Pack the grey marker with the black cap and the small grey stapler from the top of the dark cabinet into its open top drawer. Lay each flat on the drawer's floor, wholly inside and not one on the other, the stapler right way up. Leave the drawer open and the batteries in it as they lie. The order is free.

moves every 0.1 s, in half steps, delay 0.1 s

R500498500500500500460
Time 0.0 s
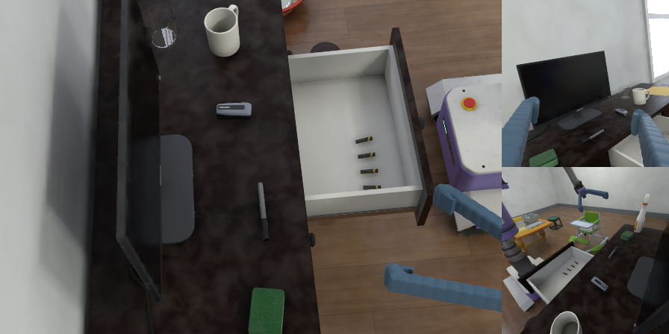C561 R549788372415515550552529580190e652683380

R490502512499498498460
R477508530500496496460
R461516550499494489460
R448526568499492485460
R439528577500490482460
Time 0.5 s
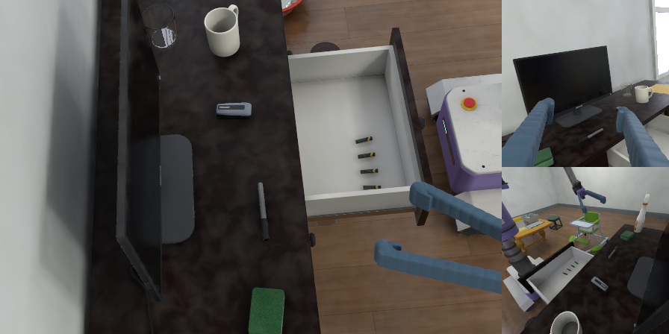C561 R542792379413520546550527582119e648678382

R434530582500490478460
R435530579499490476461
R436530581499488476500
R436530581499488476500
R436530581500488473500
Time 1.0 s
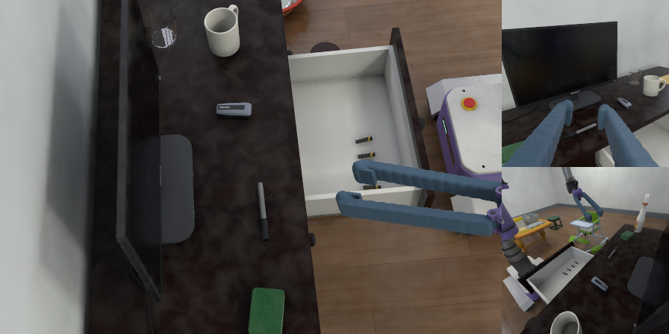C561 R524801402414537535544518588054e630660392

R436530581500486473500
R436530581500486473500
R436530581500486473500
R436530581500486473500
R438530580500486473500
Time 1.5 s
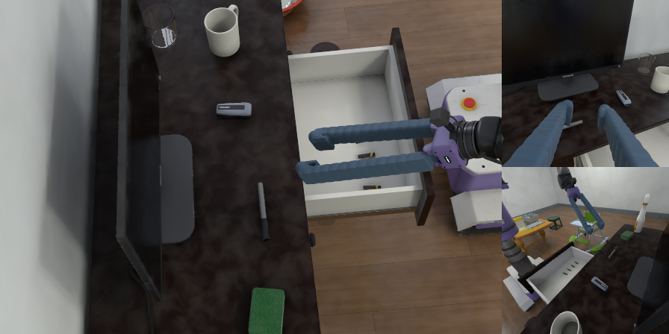C561 R506810424421557523534509594054e604644412

R441528578498486474500
R441526576499486476500
R441528576499486476500
R439528577499486476500
R438528580500486478500
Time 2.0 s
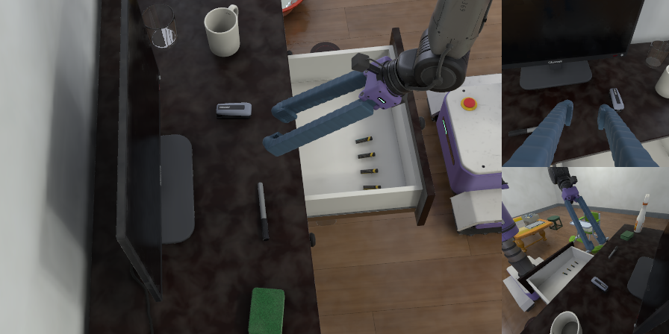C561 R490820446435575513523503597054e579635441

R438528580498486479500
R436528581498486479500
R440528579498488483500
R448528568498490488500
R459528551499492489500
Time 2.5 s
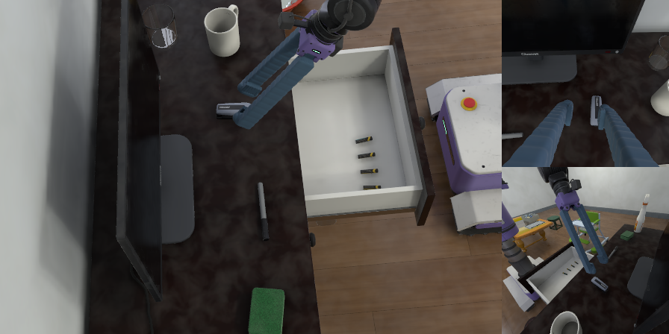C561 R473829468449586505511500599054e561634472

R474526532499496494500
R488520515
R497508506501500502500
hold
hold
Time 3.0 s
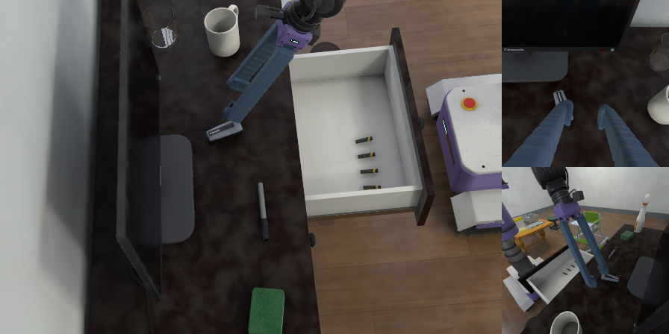C561 R467835474453588503508500600054e555640482

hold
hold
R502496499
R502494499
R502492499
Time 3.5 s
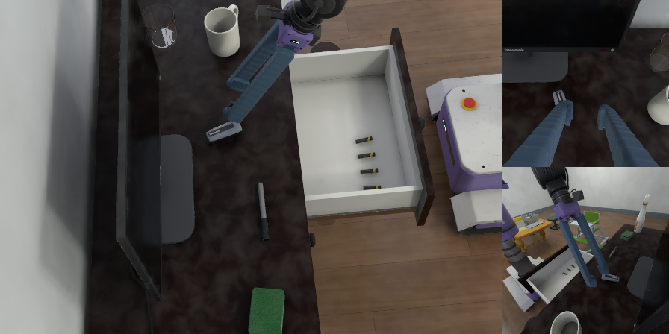C561 R468835474453588504508500600054e555640481

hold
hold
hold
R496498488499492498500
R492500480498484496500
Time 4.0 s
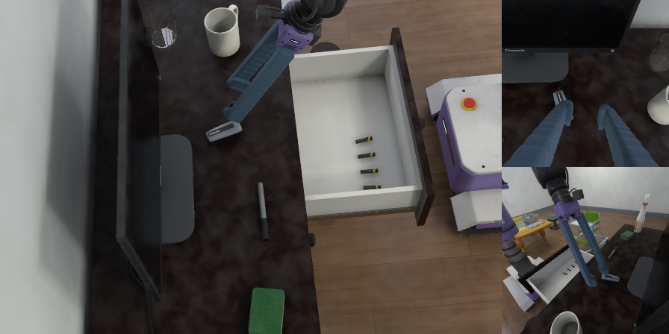C561 R467834473453588503507500600054e555640481

R490502476499478494500
R491502473502472490500
R489500474502468490500
R488502477503468492500
R488504477503468492500
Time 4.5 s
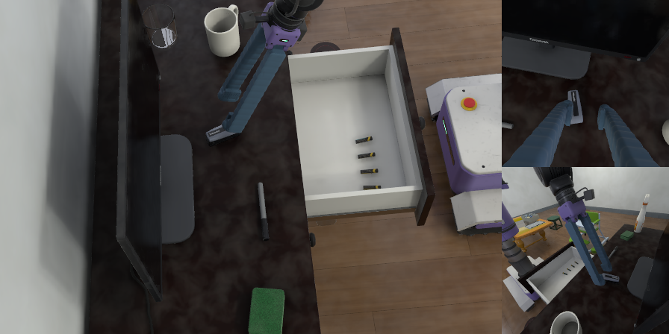C561 R465836467460592494483499599054e553641485

R488506472503466492500
R486510473501468493500
R485514476500474496500
R492524484498486496500
R496532493
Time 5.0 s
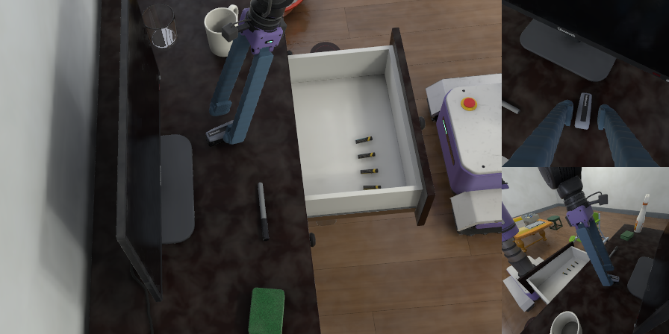C561 R462840461469594486457499590054e550647488

R495526496
R498516496
R499504498
hold
hold
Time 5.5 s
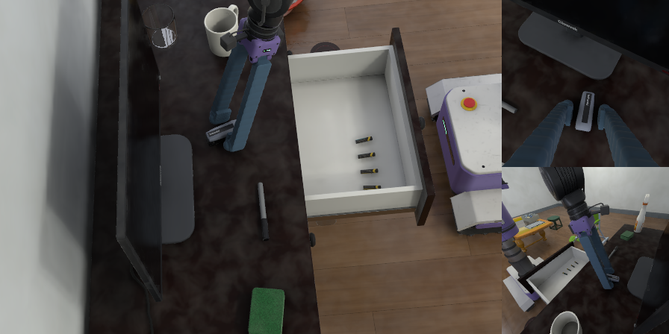C561 R462846461470594485457500590054e548653488

R500496500500500500472
hold
hold
hold
R503492501
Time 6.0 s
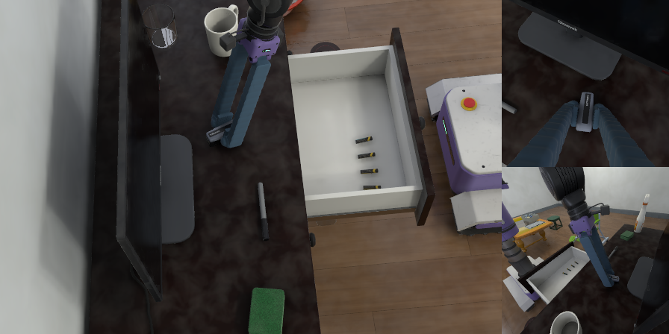C561 R461846461470594485457500590029e548653488

R503470501501502502500
R507446501499504503500
R527422500498510501500
R549416499498516501500
R579436500499518498500
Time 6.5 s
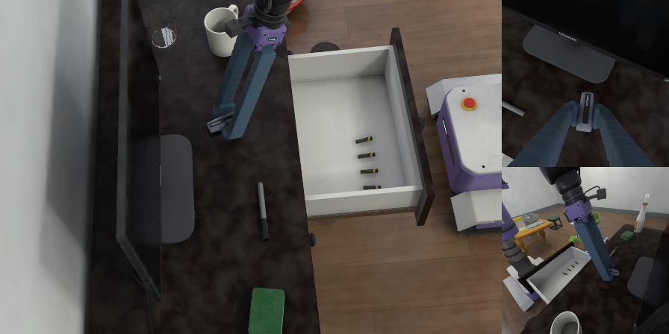C561 R464834460467593486462500592029e551644488

R604466500501518493500
R614488502500520491500
R621498502502520490500
R622504504502520490500
R617506504501520493500
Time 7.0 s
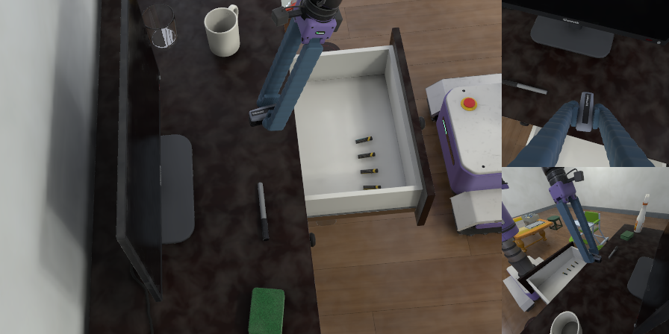C561 R490826459469595492480501598029e562627481

R620508505501520493500
R619508503502520495500
R606532503502520495500
R585560503503520494500
R550584501503522496500
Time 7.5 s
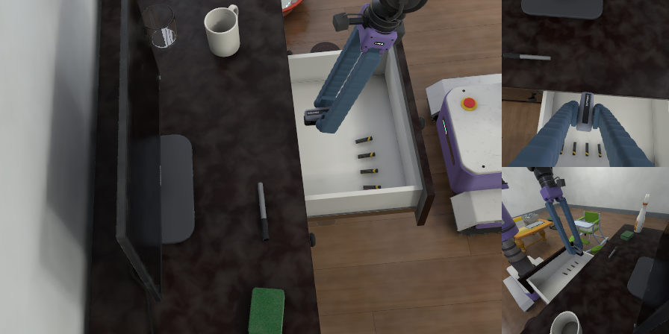C561 R520831459472596499499501600029e570622470

R523598501502524499500
R507604501502524504500
R499606498501522506500
R499604498500520509500
R500602500499518507500
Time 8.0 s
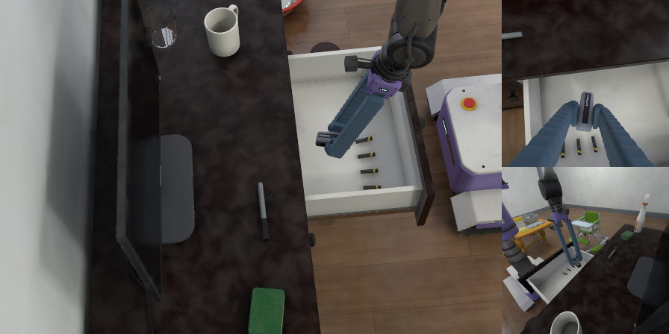C561 R525860459472596508521498598029e563648456

R500594500499514507500
R500580500498510505500
R500560500499506503500
R502544499
R502528499
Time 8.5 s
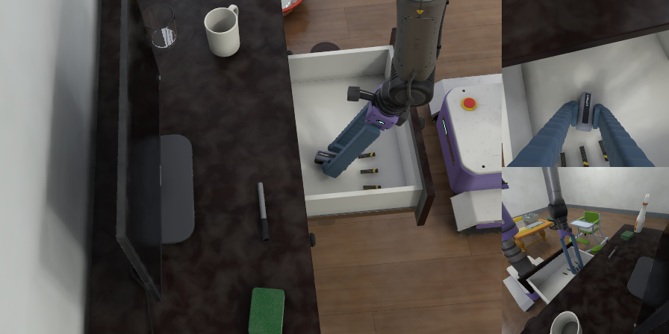C561 R525883459470595511532499595029e559673448

R499514498499500503500
R500506500
hold
R503500501
hold
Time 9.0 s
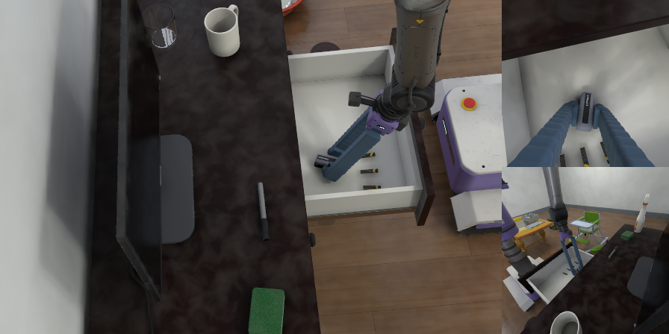C561 R524887459468594511532500595029e558678447

R500496500
hold
hold
hold
R503498501500500500519
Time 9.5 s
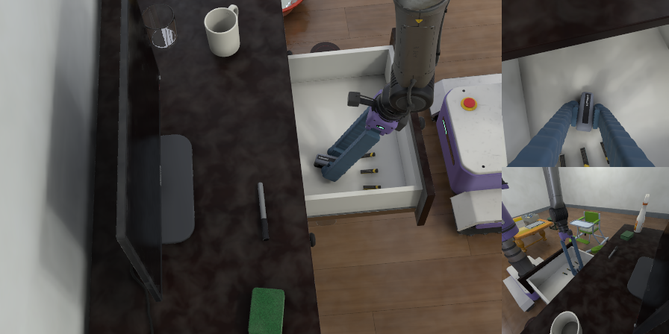C561 R524887459469594511532500595029e558678447

hold
hold
R500496500
hold
R500480500
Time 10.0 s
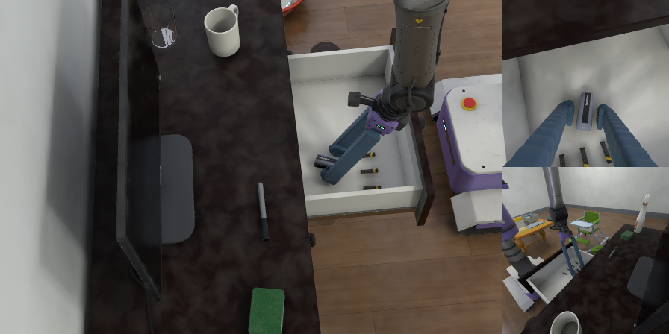C561 R525887459469594511532500595048e558678447

R502460499498500501500
R503436501496508500500
R503418501491518496500
R502410499486524491500
R502414499486528490500
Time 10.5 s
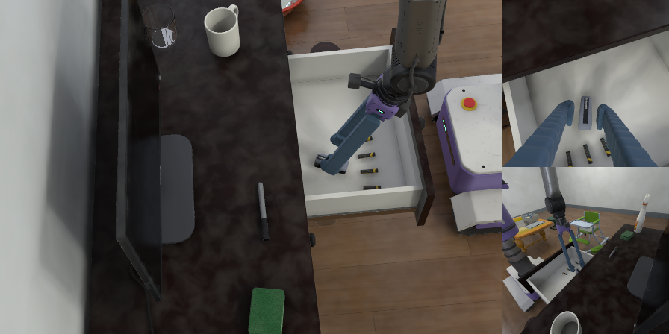C561 R525872459471595508540504592048e559665450

R498422496486530490500
R494424492484532490500
R492428489484530490500
R487432484483528489500
R481436476481530490500
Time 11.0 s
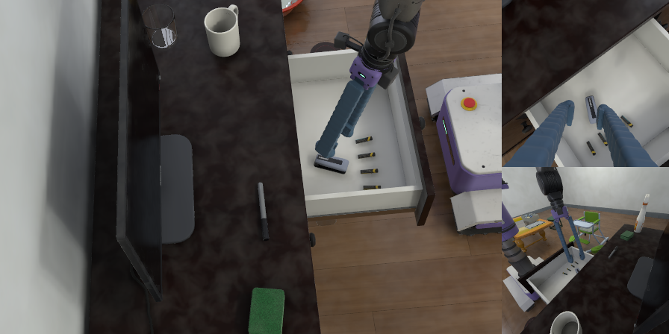C561 R523851456480598501565513575048e562642462

R476440472481530490500
R475448466481528490500
R464452458481528490500
R459462452483526489500
R453468445482526487500
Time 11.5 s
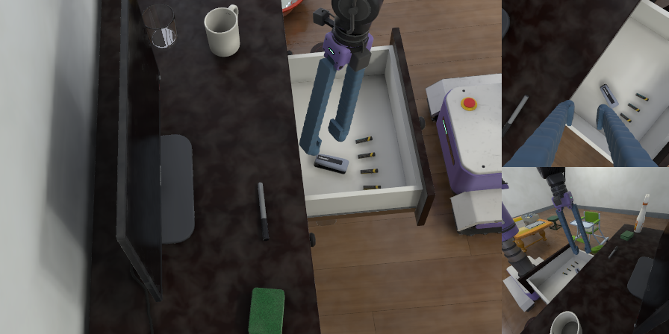C561 R515837447488598488584517551048e563631472

R451480440479528486500
R447486437479526486500
R445492434479524486500
R443496430479524486500
R439496426478524484500
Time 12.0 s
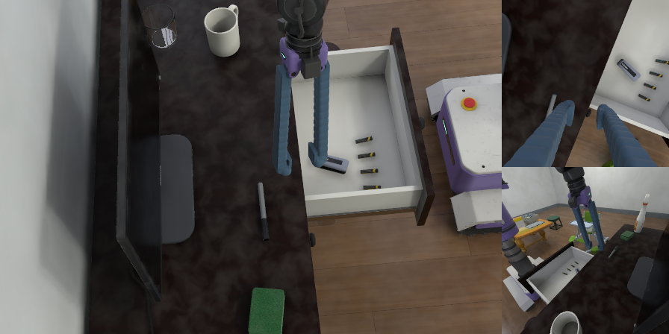C561 R501834430497596474596510527048e558638476

R437496422479522486500
R439500426481518490500
R447502433483514493500
R461510451487510496500
R475518470490506498500
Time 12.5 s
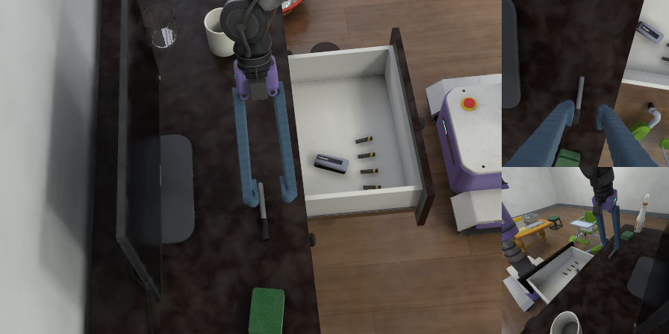C561 R485835412504592461600500510048e551655476

R489514483
R498504492
hold
hold
R500498500
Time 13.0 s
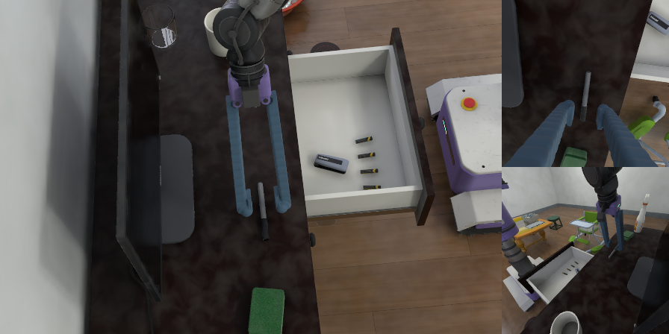C561 R483838409504591458600499508048e549662476

hold
hold
R498496501
hold
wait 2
R501518502
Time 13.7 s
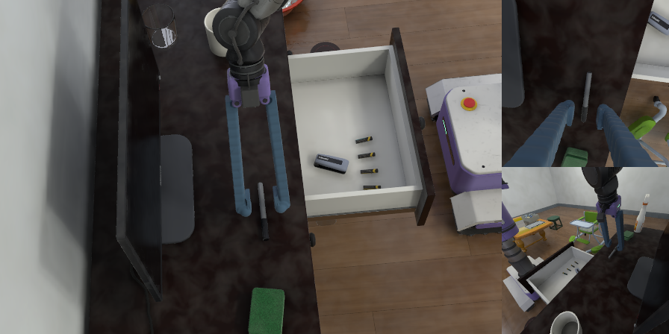C561 R482838409504591458600500508048e549662476

R498538501
R498544501
R498532501
R501518502
R500512500
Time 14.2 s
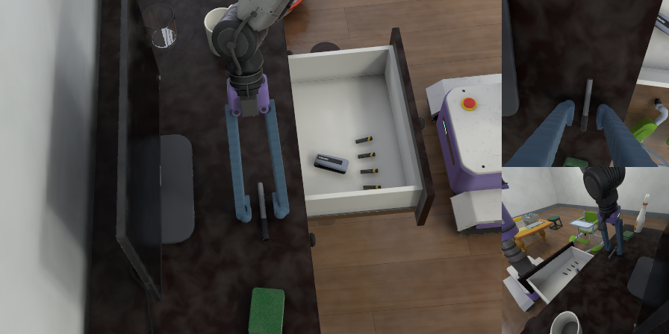C561 R482846409504591458600499508048e547670476

R502510499
hold
hold
R502506499498500501490
R502502499498500501490
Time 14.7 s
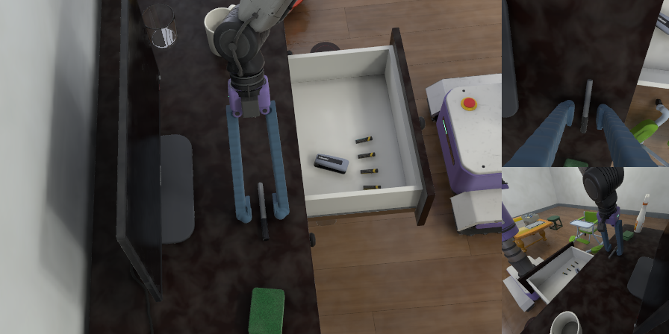C561 R482847409504591458600500508048e547670476

R502500499500500500490
R502502499500500500490
R502502499498500501490
R503502501498500501476
R500502500500500500500
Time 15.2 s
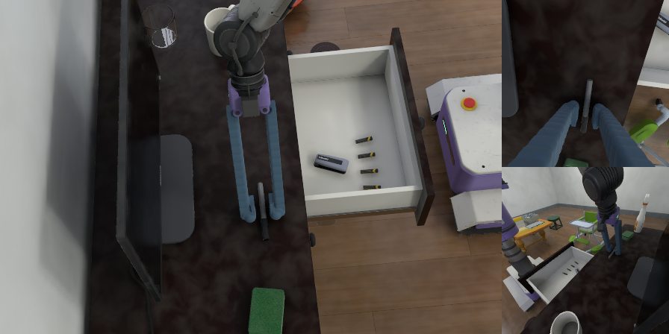C561 R482847409503590457600500508029e547670476

R499502498
hold
hold
R503478505
R509458518500504500500
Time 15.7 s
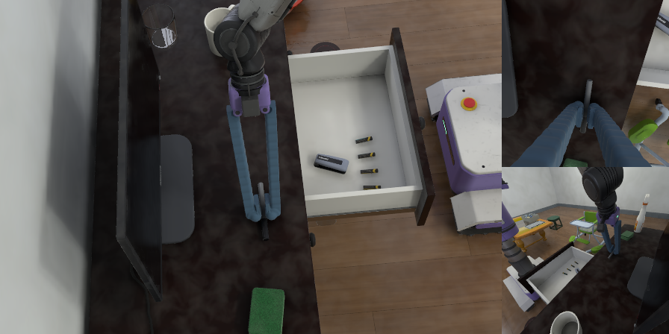C561 R482847409504590457600500508008e547670476

R525450548500508500500
R540462576500512500500
R546478593500514500500
R551490598501516497500
R551496598501516497500
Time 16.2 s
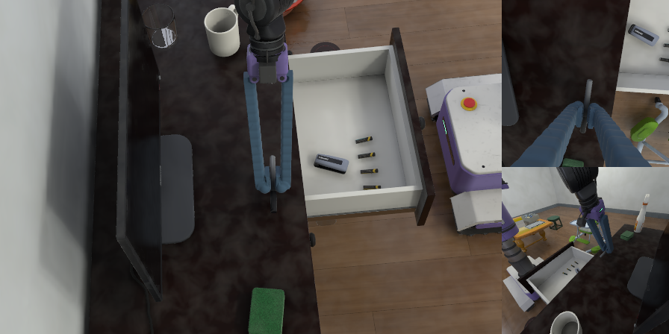C561 R489838425498590457600501499008e549652485

R549498598501516497500
R551496598501518497500
R552496595503518496500
R550498596503518496500
R551502598504520498500
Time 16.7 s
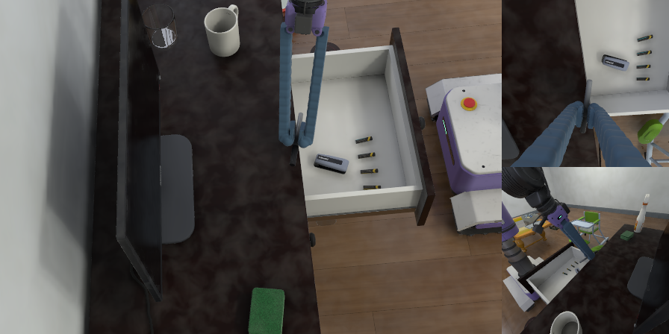C561 R503838452491590457598501481008e550641502

R550510596502520499500
R551524593501518497500
R544546585503518496500
R539564574504518498500
R532580558502518499500
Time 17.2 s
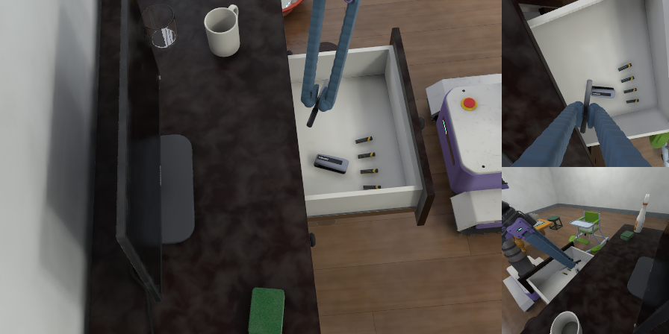C561 R516844477484590459593500463008e549641520

R520592543502518499500
R512600528502516499500
R507600514503516501500
R504592507503514501500
R501578502503510501500
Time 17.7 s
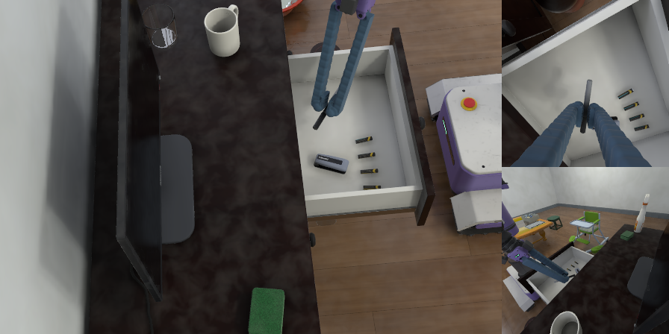C561 R521870488478590462586499448008e540666527

R500560500
R500542500
R500526500
R500516500
hold
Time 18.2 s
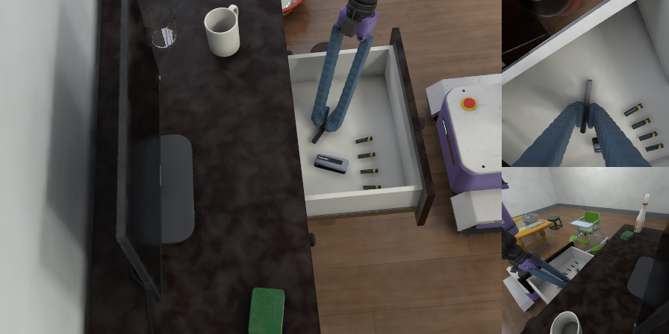C561 R521886488477590464583499445008e538682526

hold
R500498500
hold
hold
hold
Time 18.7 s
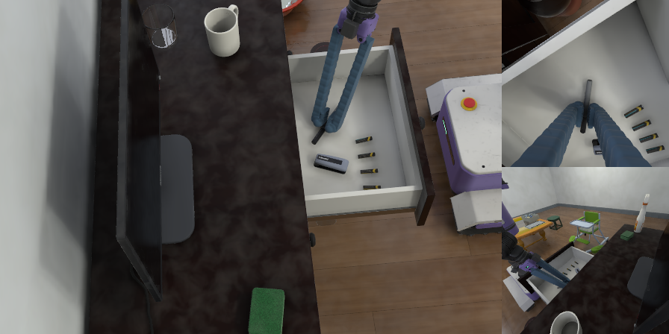C561 R521887488477590464583500445008e538683526

hold
hold
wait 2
R500496500500500500522
hold
hold
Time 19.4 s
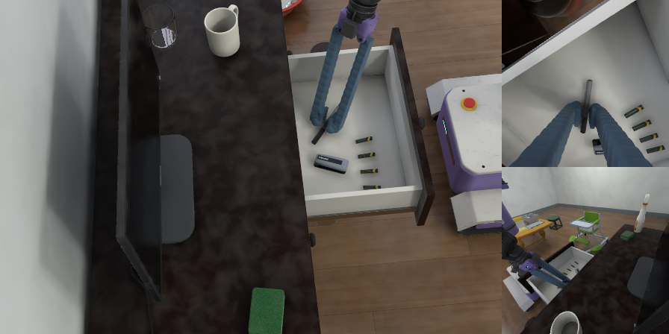C561 R521887488477591464583500445028e538683526

hold
R502494499
R502478499
R501456502
R505432504
R506416508
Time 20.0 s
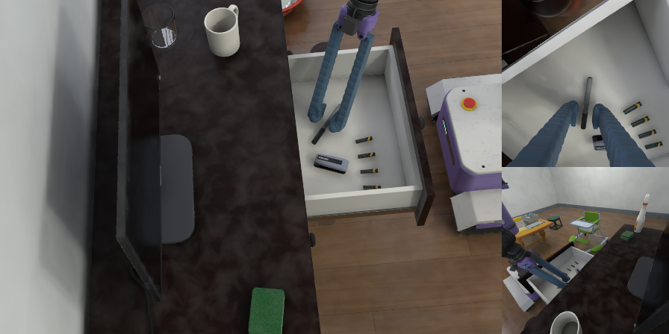C561 R521882488476590464583500445030e538678526

R508406511500500500500
R512404514
R513404516
R514406518
R516406521
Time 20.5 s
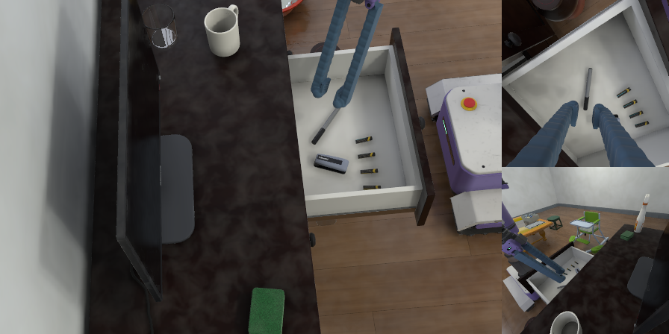C561 R524858492475590465583501444030e544654528

R516410521
R515420519
R514432518
R512448514
R510460511
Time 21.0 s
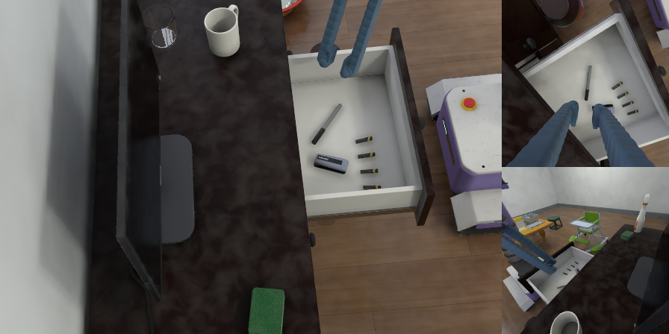C561 R527835497476590465583501444030e554631534

R505478504
R501492502
hold
hold
hold
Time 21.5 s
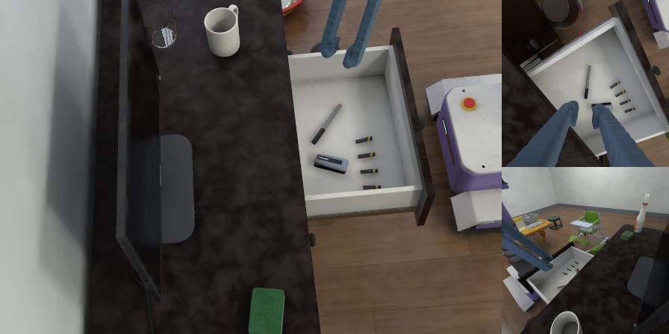C561 R528831499476590465583500444030e557626535

hold
hold
hold
hold
hold
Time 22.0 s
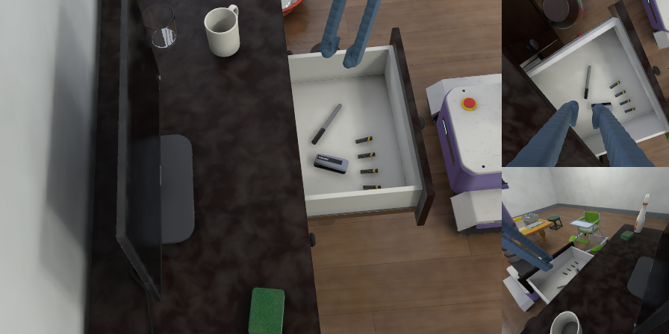C561 R528831499476590465583500444030e557626535

hold
hold
hold
hold
hold
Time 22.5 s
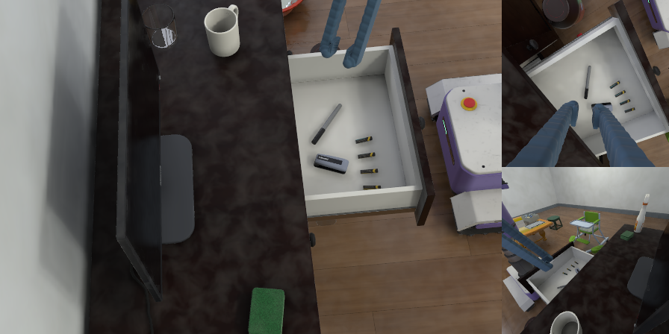C561 R528831499476590465583500444030e557626535

done
